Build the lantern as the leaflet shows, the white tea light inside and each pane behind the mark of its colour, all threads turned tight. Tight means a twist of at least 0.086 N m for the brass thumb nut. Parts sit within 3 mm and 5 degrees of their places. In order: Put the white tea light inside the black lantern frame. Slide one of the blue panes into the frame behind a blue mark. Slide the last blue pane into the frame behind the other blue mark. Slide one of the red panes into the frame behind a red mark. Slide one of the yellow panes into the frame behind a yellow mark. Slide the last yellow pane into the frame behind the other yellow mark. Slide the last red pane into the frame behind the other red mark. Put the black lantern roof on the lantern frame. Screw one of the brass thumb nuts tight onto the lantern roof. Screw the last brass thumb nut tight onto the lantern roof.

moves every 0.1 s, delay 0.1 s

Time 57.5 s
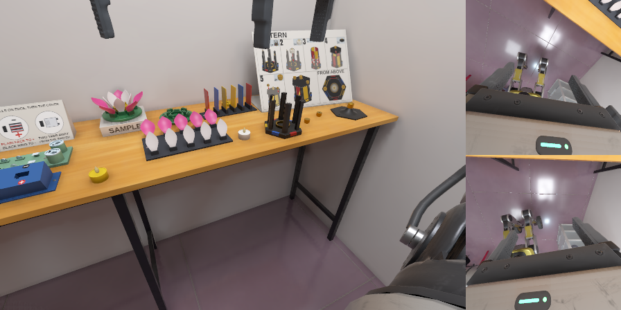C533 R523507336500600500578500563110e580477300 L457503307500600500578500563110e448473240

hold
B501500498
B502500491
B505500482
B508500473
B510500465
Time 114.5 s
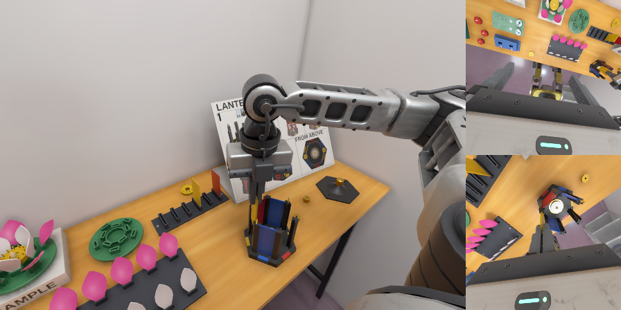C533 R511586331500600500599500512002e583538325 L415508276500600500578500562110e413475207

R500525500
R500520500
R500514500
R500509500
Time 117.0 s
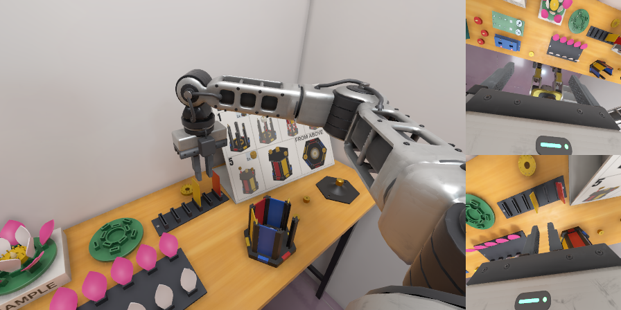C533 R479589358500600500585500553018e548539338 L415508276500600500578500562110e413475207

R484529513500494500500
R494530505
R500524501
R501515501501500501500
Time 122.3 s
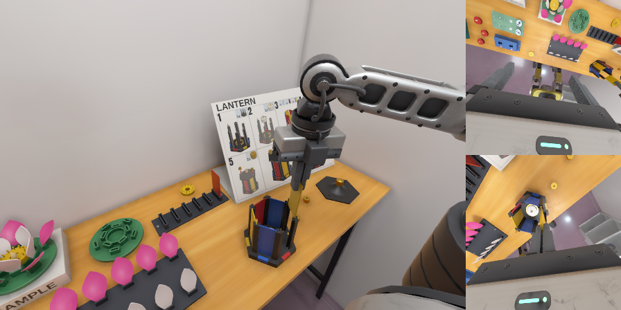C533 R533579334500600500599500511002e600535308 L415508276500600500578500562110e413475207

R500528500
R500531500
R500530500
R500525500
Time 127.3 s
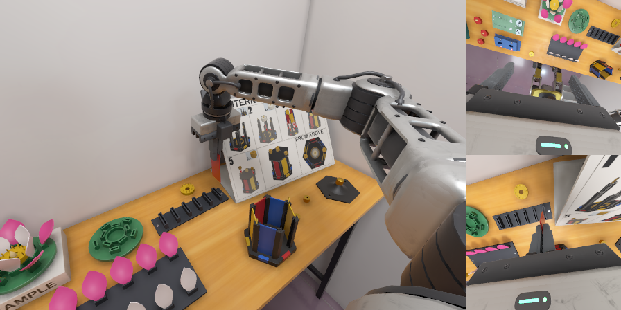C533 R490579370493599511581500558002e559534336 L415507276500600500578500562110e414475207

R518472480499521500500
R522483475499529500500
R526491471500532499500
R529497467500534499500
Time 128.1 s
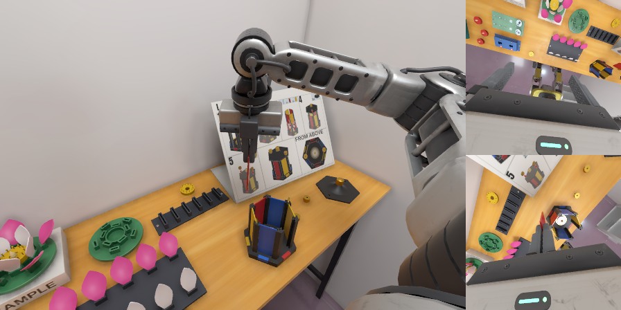C533 R512570344504599512596500472002e580532327 L415507276500600500578500562110e413475207

R531500464499535500500
R529500466500532500500
R527501469500529500500
R521504475499523500500
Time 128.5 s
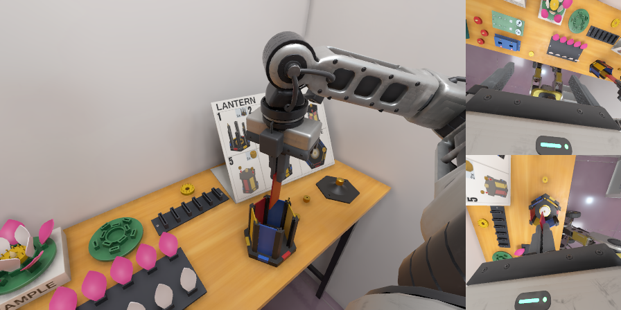C533 R523570330508599510575501434002e588533321 L415507276500600500578500562110e413475207

R514507483499517500500
R507510492499509500500
R502511497
R500507499
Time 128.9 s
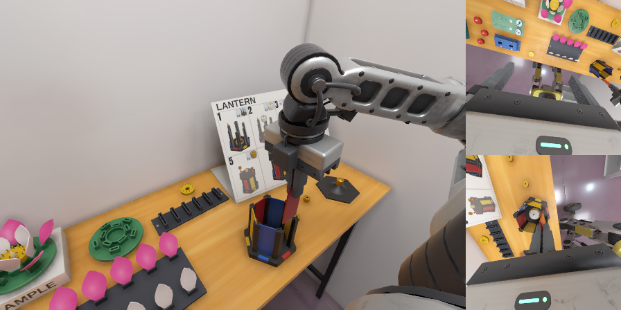C533 R529574324510599507560500420002e594534316 L415507276500600500578500562110e413475207

hold
R500500500
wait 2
R500502500
R500503500
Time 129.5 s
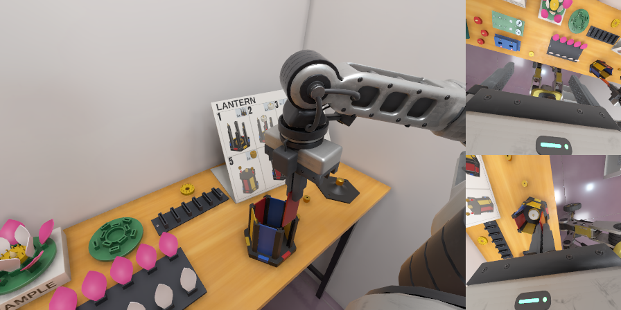C533 R529575324510599507560500420002e594535316 L415507276500600500578500562110e413475207

R500504500
R500504500
R500504500
R500503500
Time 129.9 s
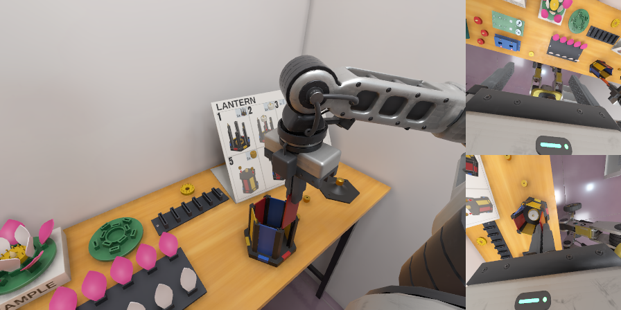C533 R529576324510599507560500420002e594535315 L415507276500600500578500562110e413475207

hold
hold
hold
R500506500
R500514500
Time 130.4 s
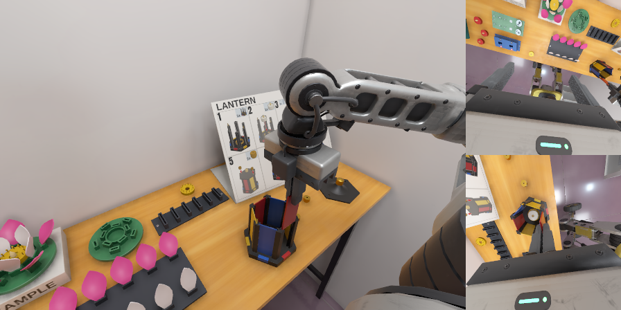C533 R529577324510599507560500420002e594535315 L415507276500600500578500562110e413475207

R500522500
R500528500
R500531500
R500530500
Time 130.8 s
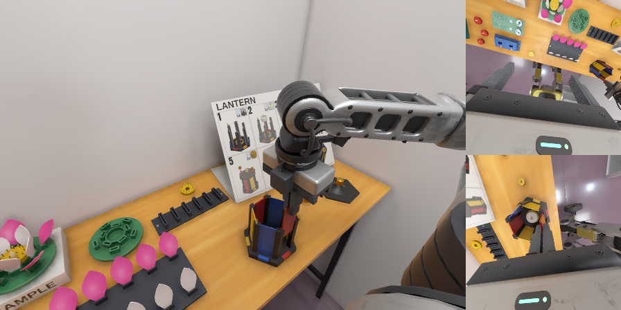C533 R529588324510599507560499420002e595536314 L415507276500600500578500562110e413475207

R500525500
R500520500
R499514500
R499509500
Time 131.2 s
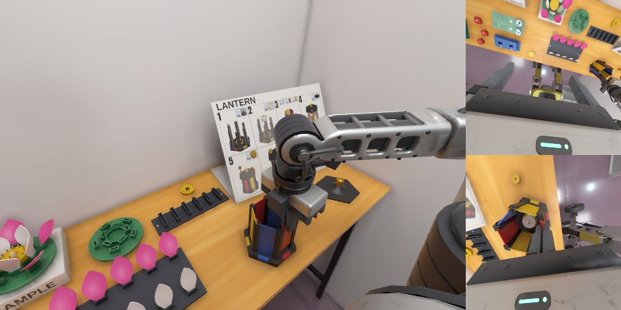C533 R529597324510599507560500420002e595537315 L415507276500600500578500562110e413475207

R500505500
hold
hold
R500500500500500500516
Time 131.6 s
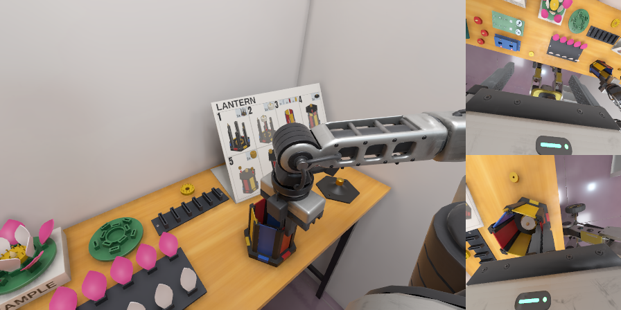C533 R529600324510599507560500420002e595537315 L415507276500600500578500562110e413475207

hold
hold
hold
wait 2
R500493500499500501500
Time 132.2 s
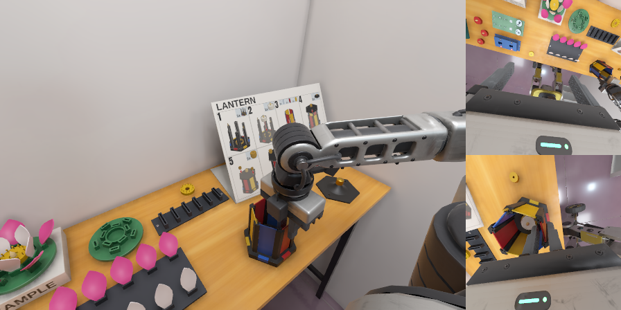C533 R529600324510599507560500420018e595537315 L415507276500600500578500562110e413475207

R500484500497500503500
R502474503495501506500
R507470508495502508520
R519479520497505505500
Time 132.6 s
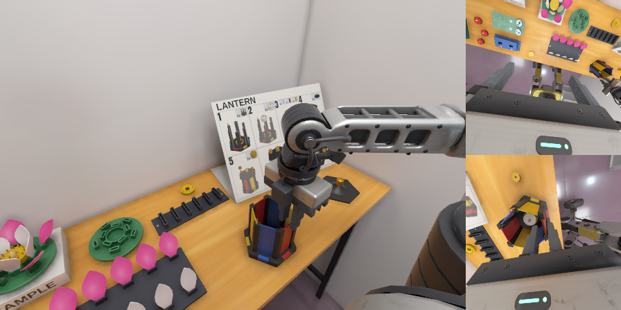C533 R530590325502600501559500419032e600536309 L415507276500600500578500562110e414475207

R530492531499508502500e515501479 Le500499500
R535499535499509500500e513502481
R536500536500509500500e510501485
R536500536500509499500e507500490
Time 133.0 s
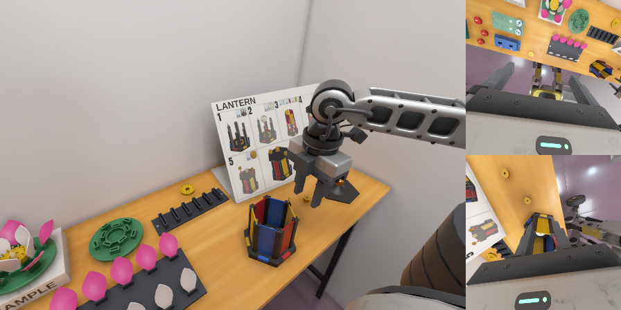C533 R544588339500600499548500412038e605536301 L415508276500600500578500562110e413475207

R536500536500509499500e504500494
R535500536501509500500e502500497
R536500536501509500500e500501500
R536500536501508499500
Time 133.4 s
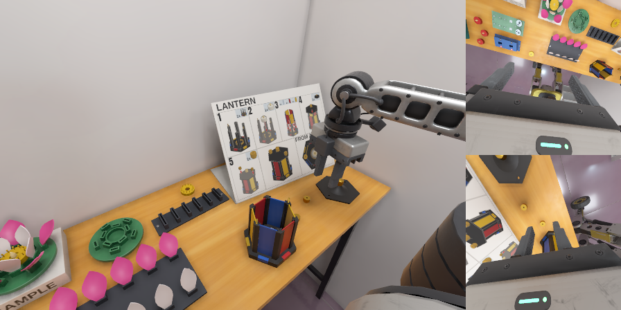C533 R560588355500600500536500407038e606536299 L415508276500600500578500562110e413475207

R535500537500508499500
R535500537500509500500
R535501536501509500500
R532506533501508499500
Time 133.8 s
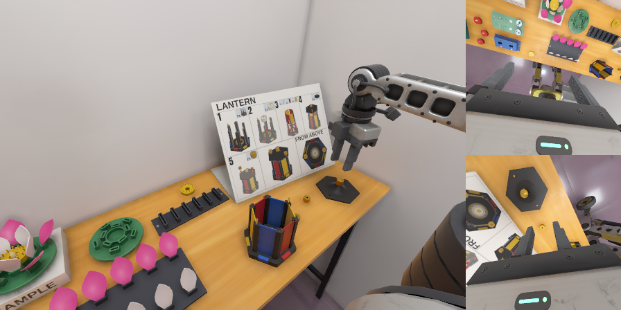C533 R574588369499600499525499403038e604536303 L415507276500600500578500562110e413475207

R527514529501508499500
R518524520
R509532510
R503533504
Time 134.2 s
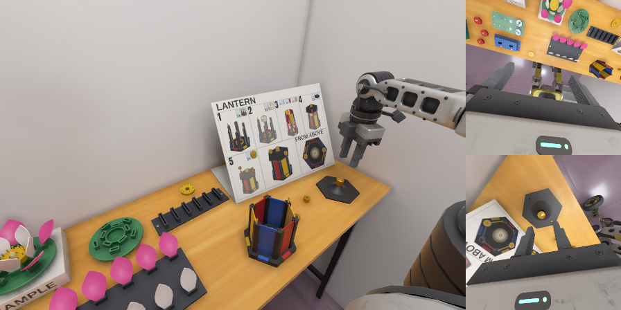C533 R585597379500600500516500401038e600536309 L415507276500600500578500562110e413475207

R500529501500500500500
R500521500
R500514500
R499507500
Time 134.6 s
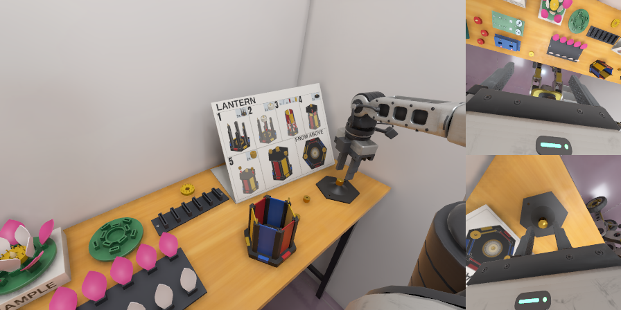C533 R585607379500600500516500401038e599537310 L415507276500600500578500562110e413475207

hold
hold
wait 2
R500504500
R499510500
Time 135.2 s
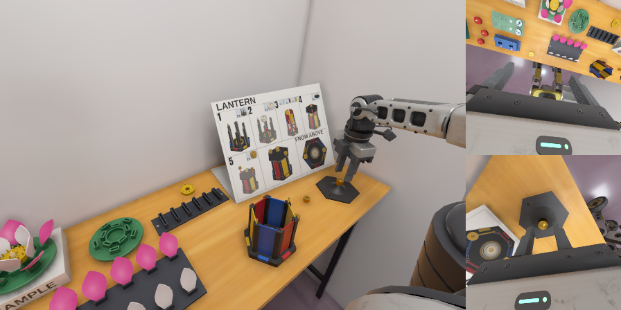C533 R585608380500600500516500401038e599537311 L415507276500600500578500562110e413475207

R498514500
R499515500
R500512500
R500508500
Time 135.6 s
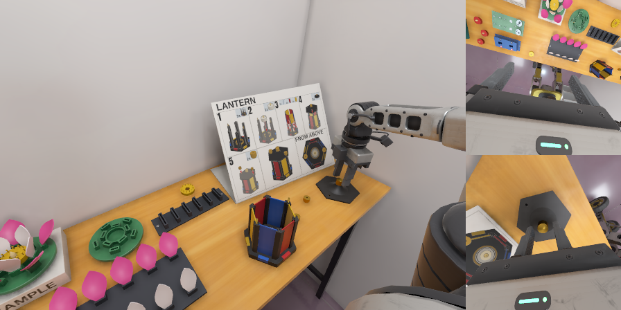C533 R585614379500600500516500401038e597537312 L415507276500600500578500562110e413475207

R500504501
hold
R500500500
hold
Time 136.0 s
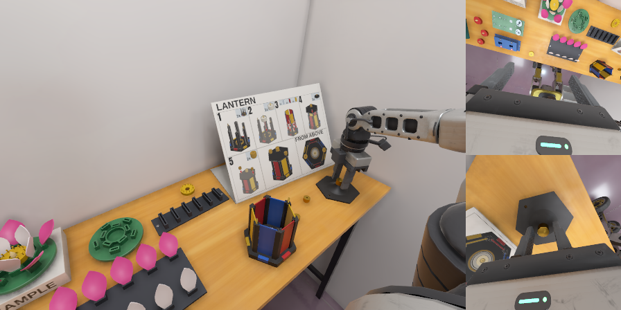C533 R585615380500600500516500401038e597538312 L415507276500600500578500562110e413475207

R500500500501500500462
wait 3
R500500500
hold
hold
R500492500
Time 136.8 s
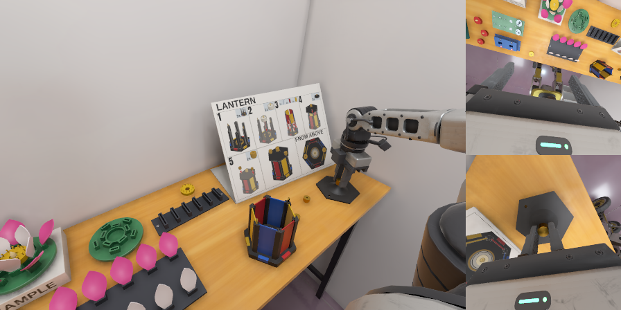C533 R585615380500600500516500401021e597538312 L415507276500600500578500562110e413475207

R500481500
R500467500
R499456499
R495451496499500500500
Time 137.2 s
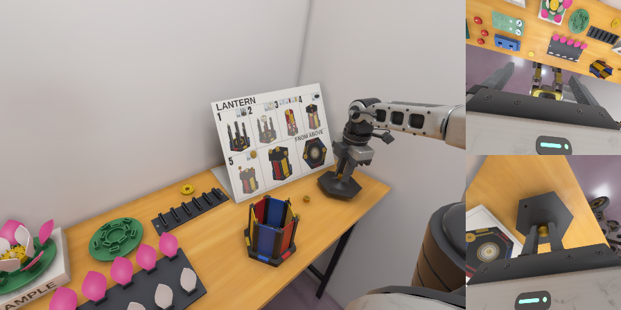C533 R584607380500600501516501401021e599537310 L415507276500600500578500562110e413475207

R489450492
R480456485
R471465477500501500500e506502492 Le500499500
R464478471
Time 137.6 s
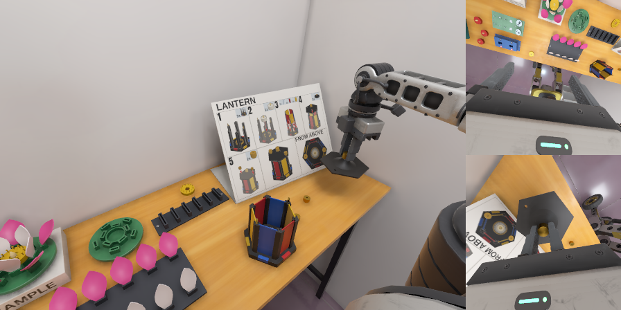C533 R580587376500600500516500401021e601535307 L415507276500600500578500562110e413475207

R460489469
R458497467499501500500
R456499466
R456500466499501501500
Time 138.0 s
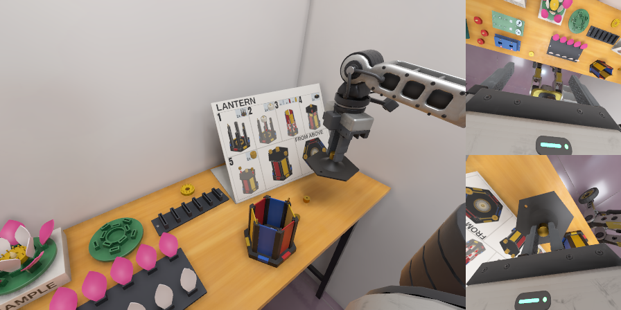C533 R560580361501600501515500401021e603536304 L415508276500600500578500562110e413475207

R457501466499501501500
R456501466499501501500
R456501467
R458501468499501500500
